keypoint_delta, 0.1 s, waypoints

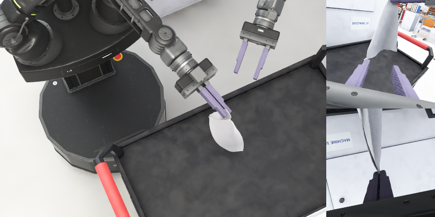R 100 1350 568, 64 21 -74, 76 -1 65, 2. L 180 1477 749, -35 33 -87, -93 1 38, 49. Camera 2539, -4 92 39, 100 5 0

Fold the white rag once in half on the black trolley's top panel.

R500492492499514504493513498 L494501493500502502500503502
